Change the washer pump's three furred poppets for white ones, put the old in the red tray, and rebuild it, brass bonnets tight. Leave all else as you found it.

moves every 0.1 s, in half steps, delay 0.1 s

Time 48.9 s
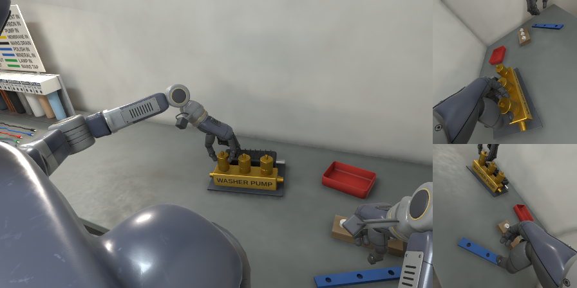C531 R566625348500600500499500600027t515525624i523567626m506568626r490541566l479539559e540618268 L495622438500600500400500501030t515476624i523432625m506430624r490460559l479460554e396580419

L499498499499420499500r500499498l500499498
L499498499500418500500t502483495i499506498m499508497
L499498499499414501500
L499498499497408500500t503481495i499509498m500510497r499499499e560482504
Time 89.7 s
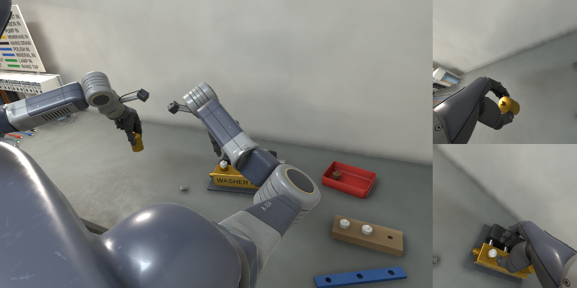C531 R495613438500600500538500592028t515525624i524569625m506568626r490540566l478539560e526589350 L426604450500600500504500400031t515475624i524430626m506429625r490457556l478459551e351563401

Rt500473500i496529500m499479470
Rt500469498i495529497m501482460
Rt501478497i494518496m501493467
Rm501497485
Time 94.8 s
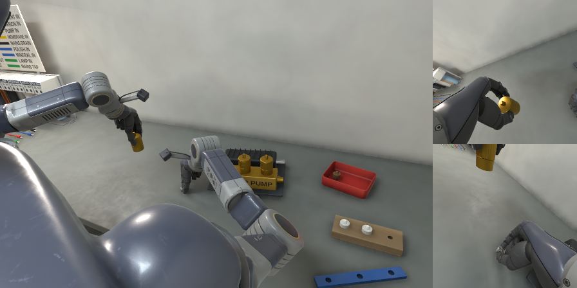C531 R461645434472596493476500597005t516530625i516558625m506543572r490540563l479539557e518609344 L426604450500600500504500400031t516475624i524430625m506429625r490457556l478459551e351563402

Rm500500497r500500497l500500498
Rt501514496m500500497r500500497l500500498
hold
Rm500500497r500501497l500501498
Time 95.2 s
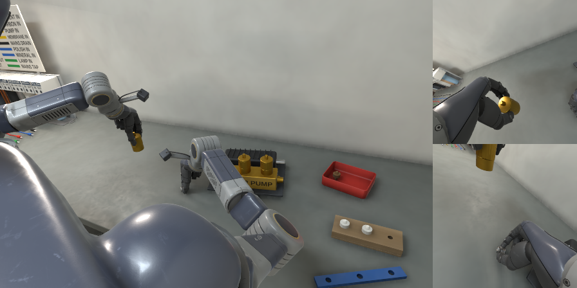C531 R461645434472596493476500597005t516530625i516557625m507544567r491540559l479540554e518609344 L426604450500600500504500400031t516475624i524430625m506429625r490457556l478459551e351563402

R500498497
R500488497m500500497l500501498
R500474497t501512497i501491498m500501498r499501499
R501464496t501508498i501495499
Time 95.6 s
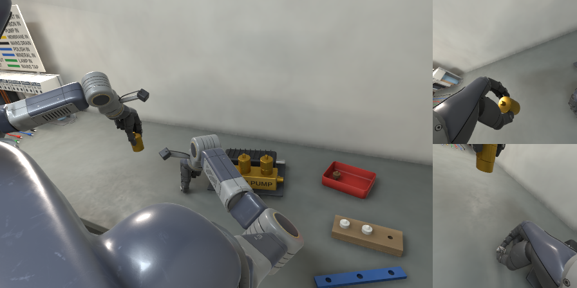C531 R461644434472596493476500597005t515531625i516557625m507544564r491541557l479541551e518609344 L426604450500600500504500400031t516475624i524430625m506429625r490457556l478459551e351563402

R498462496504500493500t501507498m500500501r499501500l500500501
R497462497508498477500i501494498m500500502r500501501l500500502
R496464496509496467500r500500502
R497464494511498466500m500500502e499462524
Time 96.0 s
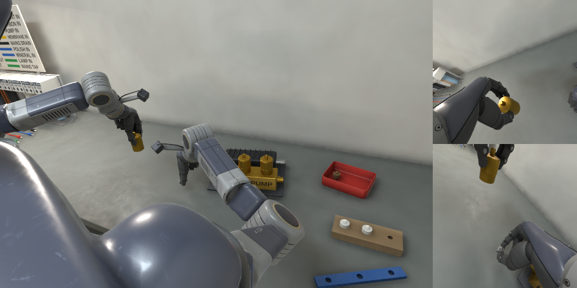C531 R461636434483598496475499597006t516531625i516559626m507544565r490542558l478541552e518605346 L426604450500600500504500400031t516475624i524430625m506429625r490457556l478459551e351563401

R501464496512498464500
R504464496512498464500
R507464496511498466500l501499501
R514466497511498466500r500500501
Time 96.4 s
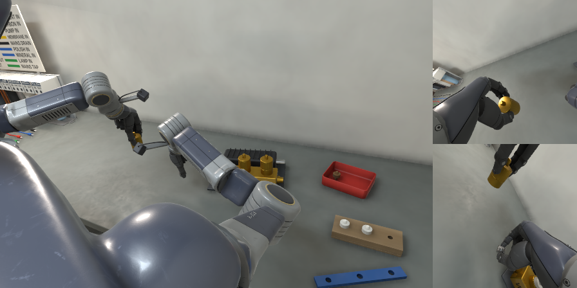C531 R463628434510599505473498596005t516531624i516559626m507544567r490542559l478541553e518598351 L426604450500600500504500400031t516475624i524430625m506429625r490457556l478459551e351563402

R518468498512498464500
R523472500512498464500
R527474498511498466500
R530476498511498466500
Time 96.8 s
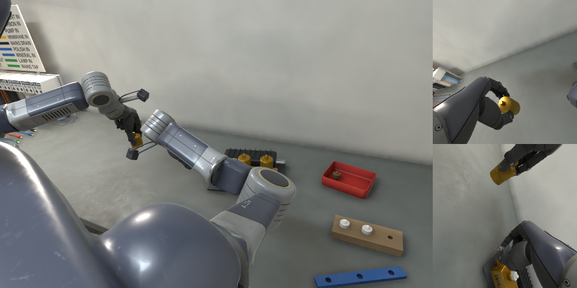C531 R469621435539591514471498596005t516531624i516559626m507544567r490542560l479540554e517590354 L426604450500600500504500400031t516475624i524430625m506429625r490457556l478459551e351563402

R531478499512498464500e503470508
R531482499511498463500e503476506
R534486499511498466500e502484504
R534490499511498466500
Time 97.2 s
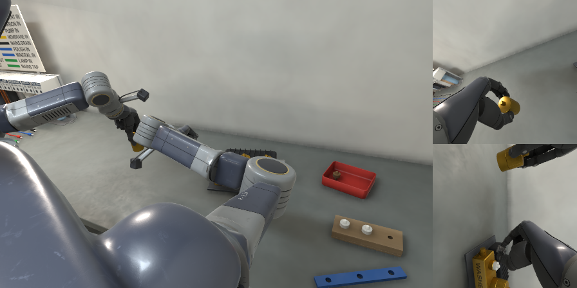C531 R476617436560577521469498595005t516531624i516559626m507544567r490542560l479540554e518586355 L426604450500600500504500400031t516475624i524430625m506429625r490457556l478459551e351562402

R534492499512498464500
R531496499512498464500
R531502499511498466500
R531506499511498466500
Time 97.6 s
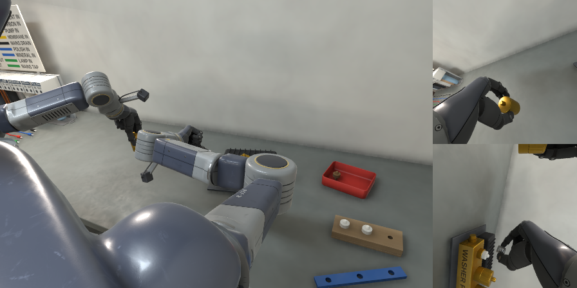C531 R484615437578557528467498594005t516531624i516559626m507544567r490542560l479540554e519584355 L426604450500600500504500400031t516475624i524430625m506429625r490457556l478459551e351562402

R531508499512498464500
R531510499512498464500
R528512499508498474500e503498500
R525514499503500489500
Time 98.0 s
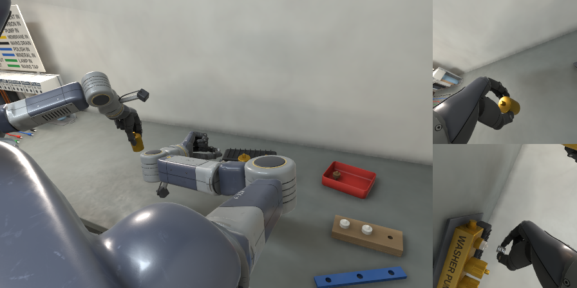C531 R491616437589532533465500594005t516531624i516559626m507544567r490542560l479540554e520584355 L426604450500600500504500400031t516475624i524430625m506429625r490457556l478459551e351562402

R518514498t502506499
R508516497
R501514499
R500506497
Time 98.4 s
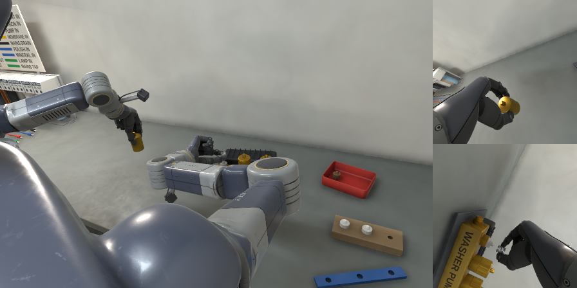C531 R494620438590529533465500594006t517531625i516559626m507544567r490542560l479540554e521585354 L426604450500600500504500400031t516475624i524430625m506429625r490457556l478459551e351563402

hold
hold
R500502500
R499506501
R497508500
